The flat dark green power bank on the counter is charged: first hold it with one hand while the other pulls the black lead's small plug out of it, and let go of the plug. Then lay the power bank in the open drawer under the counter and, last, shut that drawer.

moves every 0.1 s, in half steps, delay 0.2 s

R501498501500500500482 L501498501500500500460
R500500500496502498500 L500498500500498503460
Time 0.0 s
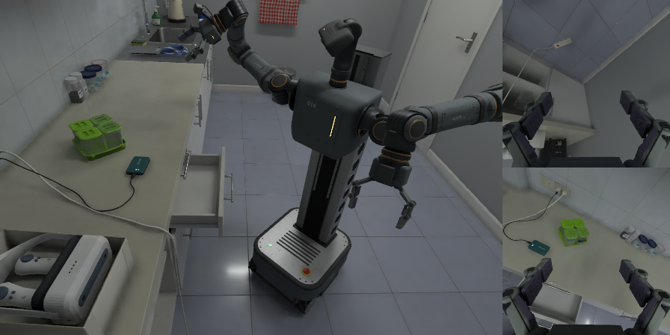C537 R443581524417555490469470590106e494599593 L582631376485592464574486434106e666573426

R499500499492504497500 L499494496500496506460
R495504494479508495500 L496490490502490511500
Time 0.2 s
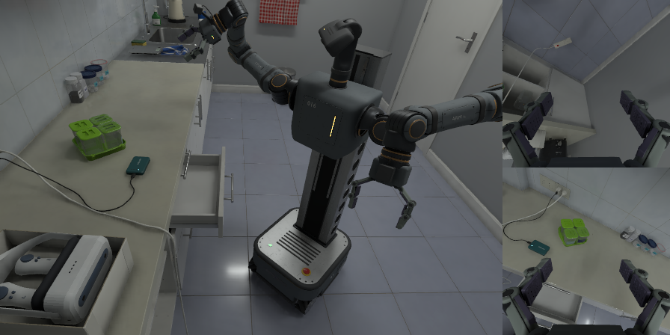C537 R443581524417555490469470590106e494599593 L582631376485592464574486434106e666573426

R491506487465514488500 L491486484502484517460
R484512479453520483500 L487480477504478526460
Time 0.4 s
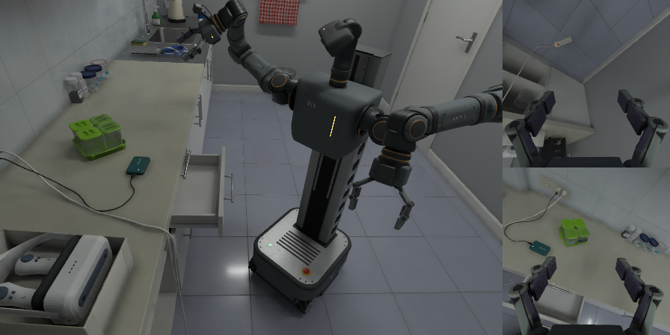C537 R442581524418556490470472591091e494599594 L581631376484592464575488435095e666573426

R478514479443526479500 L482476471505472533465
R480516478440530476500 L482472465508468539500
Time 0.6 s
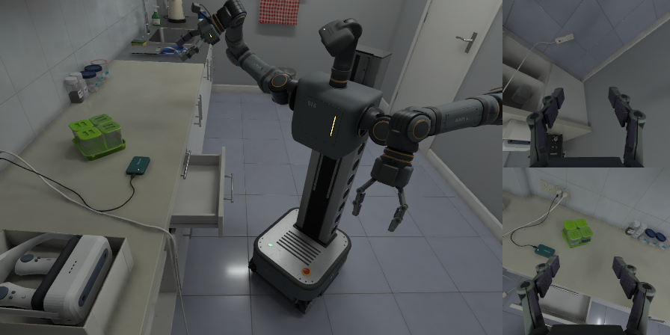C537 R441582523419557487473483595088e492601592 L581630374481591464578492438068e667575425

R480516475439532474500 L482472459509466540500
R477518475439534471500 L482470459512464540500
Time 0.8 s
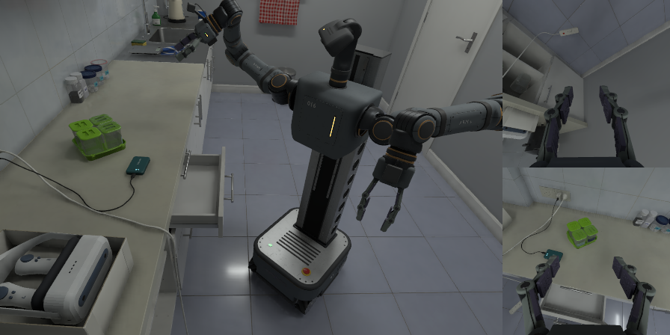C537 R440583521422560484479500598088e491601592 L579628372475590464583501445040e668578423

R480516475439534471500 L485470460513464542500
R479516476441534470500 L484472461516464542500
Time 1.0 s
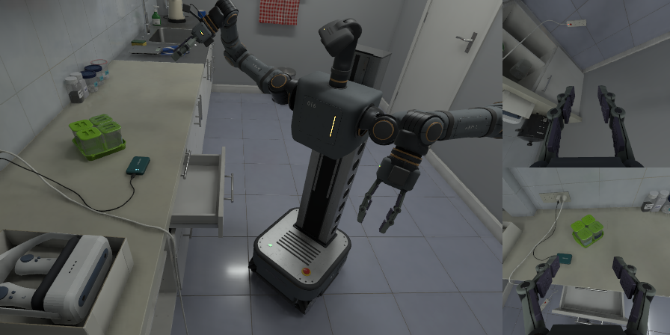C537 R437585519425563480489518598088e490602591 L577625369469588464588512453040e670583421

R479518476442534469500 L484476461516464542500
R480520475442536469500 L487476458518464541500
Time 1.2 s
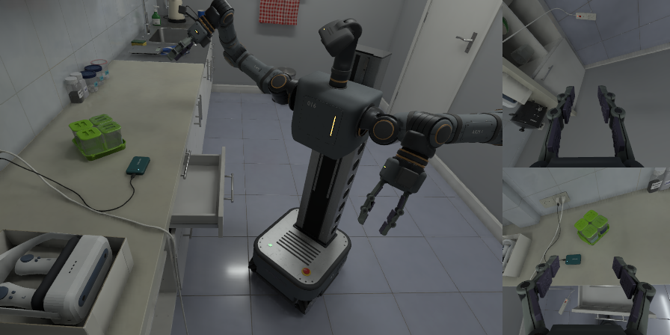C537 R436586517428565476501535594088e489602590 L576623365462585464590524463040e670587419

R480520475444538467500 L488478460521464541500
R479522476445538466500 L488480460522464539500
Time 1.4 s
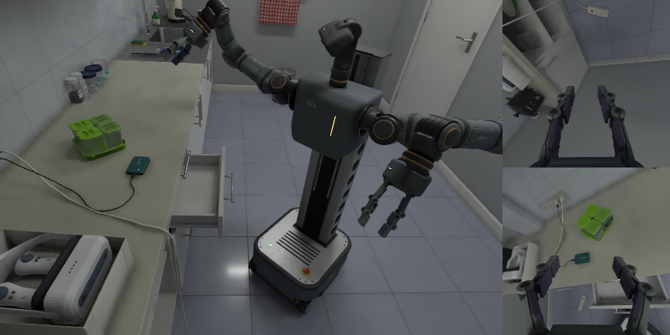C537 R434588515431567472513549586088e488603589 L574621362456582464589536474040e671592416

R480522478448538463500 L488482463523466541500
R480522478448538463500 L488484463525466540500
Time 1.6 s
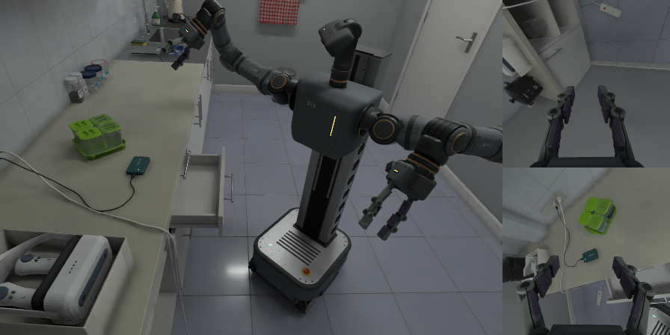C537 R432589512435569469527560575088e485606587 L573619358450579464587548485040e671597414

R481522476450540462500e486514488 L488486463526468538500
R481524476451540461500e470538470 L489490461528468537500e487548479
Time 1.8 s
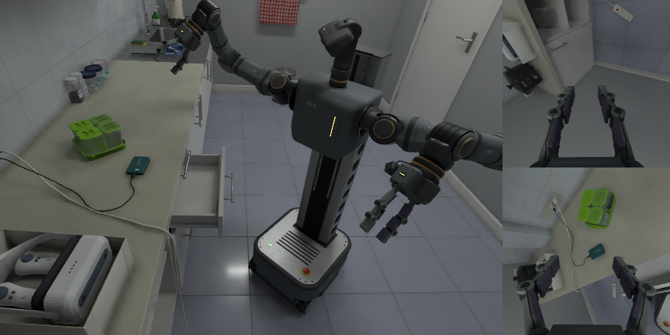C537 R430591511437570466537565566088e484607586 L573618356447577464583555494040e671602412

R481524479453542459500 L488492463528468537500e479568473
R481526479453542459500 L486494464531468537500e475576472
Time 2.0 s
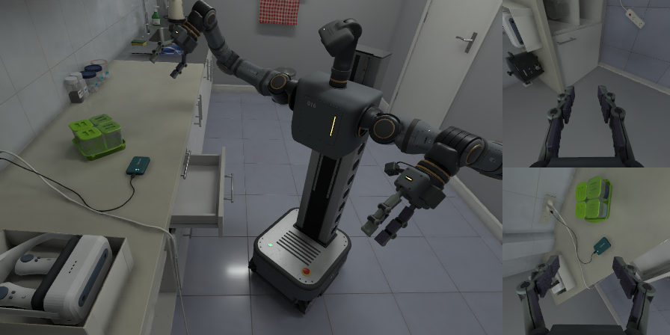C537 R429593509441571462551569551088e482609585 L571617353441573465576564506040e670607410

R480526478454542458500e488518487 L485496462532470539500e473568476
R483526478456542457500e492512491 L485498465533472537500e471560477
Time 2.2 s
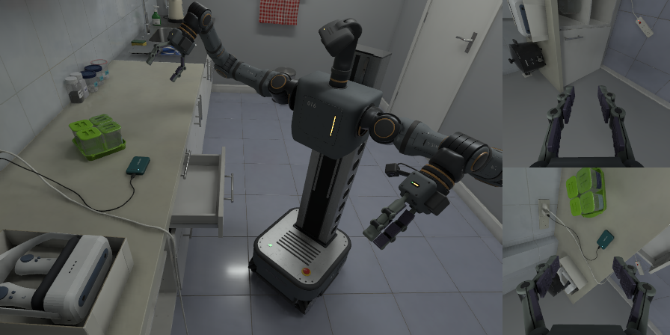C537 R427595506446573458567568531088e480612582 L570617349436569465566572521040e669611408

R484526479457542455500e492512491 L485500465535472536500e470558479
R484526479460542455500e491516487 L482502468536472534500e466558480
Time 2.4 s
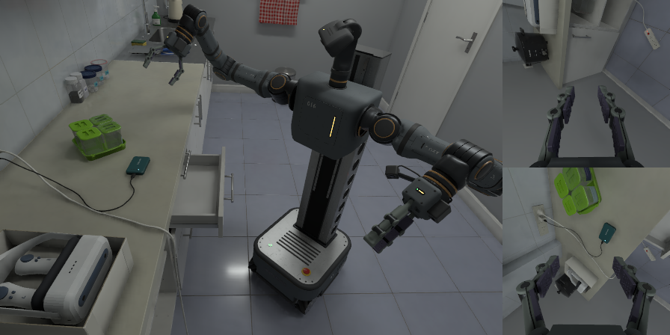C537 R425598504449574455577562514088e478614581 L569616346432565466556576533040e667617406

R481528479461544454500e489520485 L479506468538474533500e464558481
R483530478461544454500e488522484 L478508469538474533500e463554482
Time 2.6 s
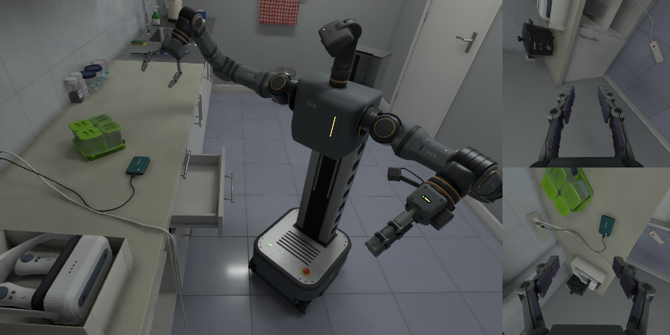C537 R423600502453574452585552497088e478615580 L567616343428561467545577545040e664622404

R484530479463544453500e489522485 L475510472539476532500e460554485
R485530481464544451500e491522484 L473512473539476532500
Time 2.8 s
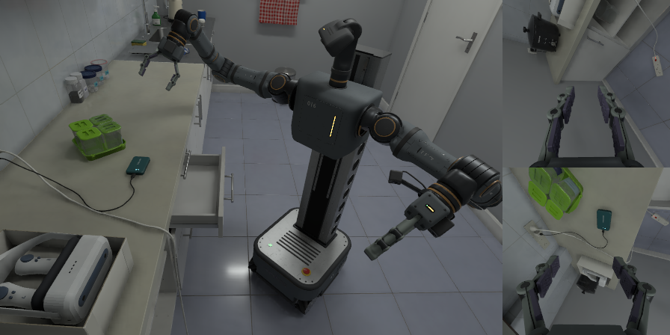C537 R422602501457575449590539481088e477616579 L565617340425558468534575556040e662627402

R484530482466544450500e491524484 L472512474542478532500
R485530481466544450500e491524484 L467516476544478531500
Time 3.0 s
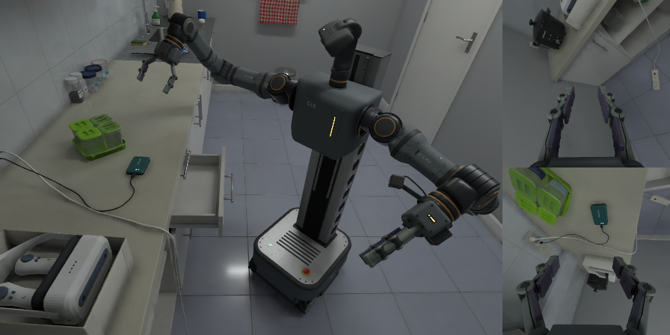C537 R420605498460575447591524466088e476618578 L563618337422554469523571566040e659631401

R485532481467544449500 L464516478544478531500
R485532481467544449500 L461518481545480529500
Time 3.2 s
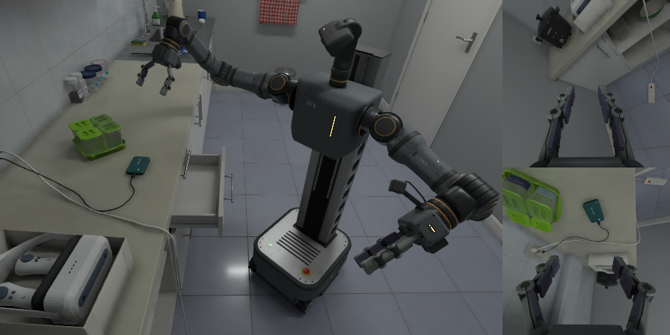C537 R419607497464575444588507454088e476619577 L561619335419551471513564576040e655635400

R485534481469544447500 L458520484544482528500
R487534482472544448500 L454520485547484528500
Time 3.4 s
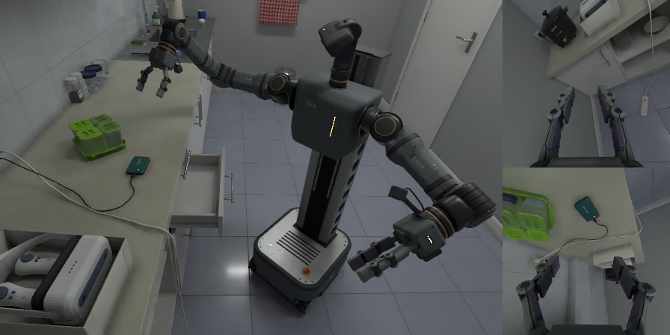C537 R417610495468574441582490443088e475621575 L558621333417548472503555584040e651639399

R487534482473544446500 L451522488548484527500
R487534482475544445500 L448524490550484525500
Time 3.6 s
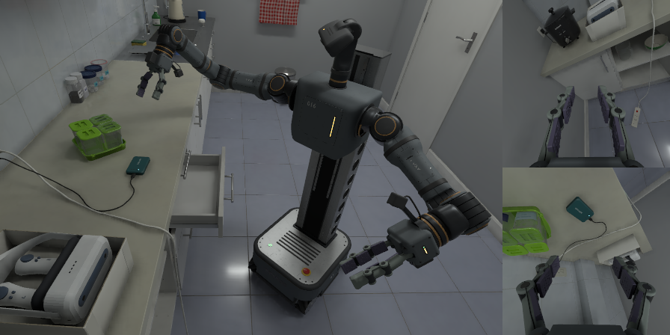C537 R416613493472574439571473435088e475623575 L554622332414545474495543590040e647642398

R487536482475544445500 L444524494550486522500
R488536484477544445500 L441524497550486522500
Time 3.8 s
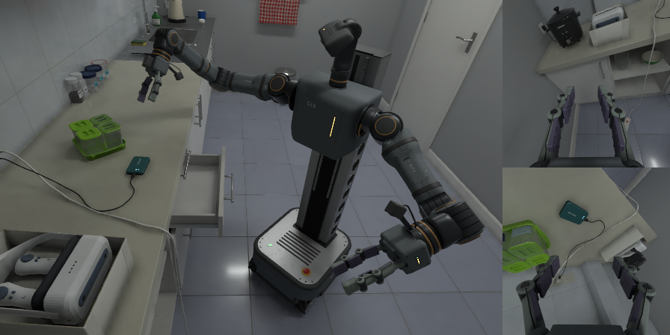C537 R415616492475573436558458430088e474625573 L550624330412542476488530595040e642646398

R490536482477544445500 L438524502550488522500
R490536482479544444500 L435524505551488521500
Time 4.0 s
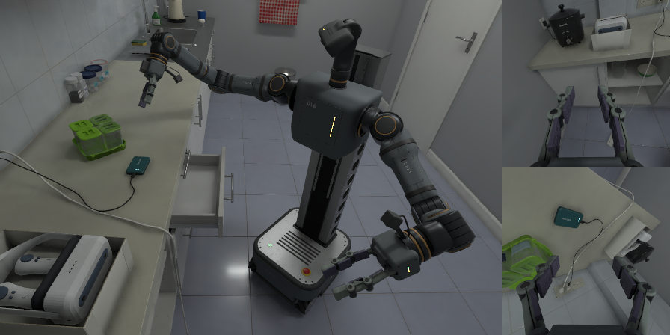C537 R413619490478572434541445427088e473627571 L545627330411539478483515597040e637649397

R490538482479544444500 L430524509553490520500
R491540484480544442500 L426524513554492518500
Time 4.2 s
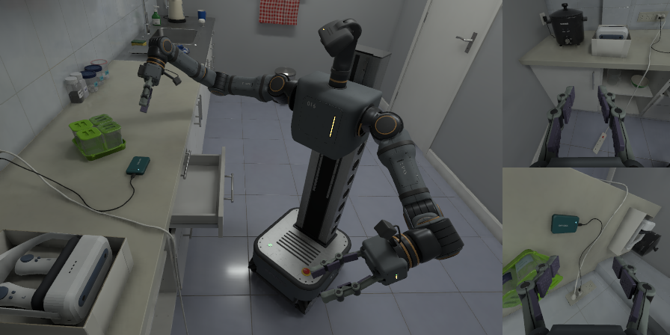C537 R412622489481571432522436427088e473629570 L540629330409536480479500598040e632651397

R491540484480544442500 L423522519554494518500
R492540485482542441500 L419522524554494516500
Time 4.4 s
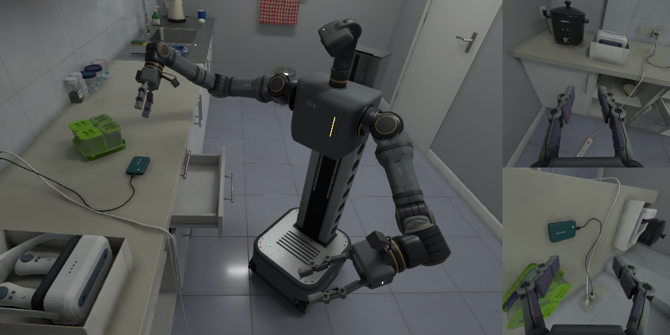C537 R411625487484570430502430429088e473631569 L534631330408534483477484596040e626653398

R492540485482542441500 L415520528554496516500
R492542485485542441500 L412520534555496513500
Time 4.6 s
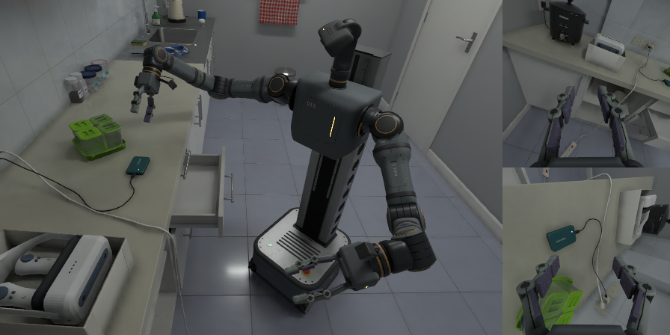C537 R410629485487568428482427434088e473632568 L527633332406532487476468592040e620655398

R492542485486542440500 L409520539556498511500
R492542485486542440500 L407516546555498510500
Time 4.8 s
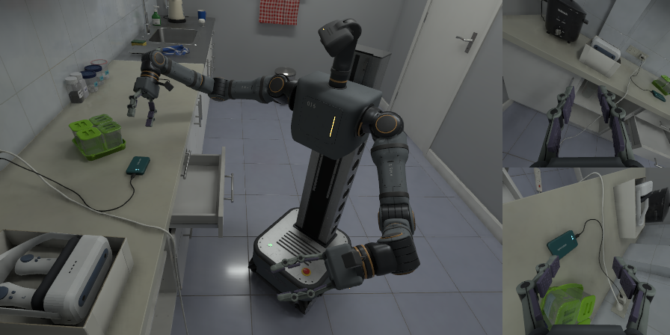C537 R409632484490567426462429441088e473634567 L520635334405530490477453585040e614657399

R495542486488542438500 L405516550556500509500
R495544486488542438500 L406512555555502507500
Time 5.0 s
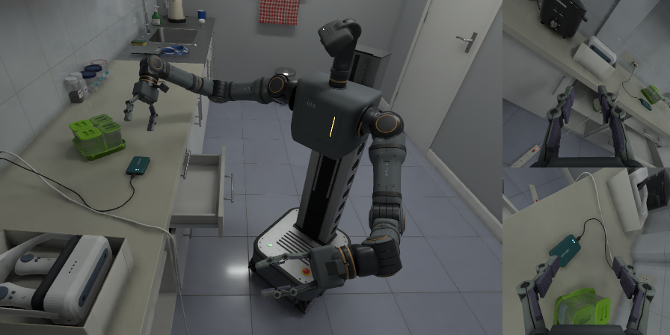C537 R408636483492565425444435449088e473636566 L513637337404528494478440577040e608658400

R496544487488540438500 L408510559554502506500
R496546487490540439500 L409508563551504503500
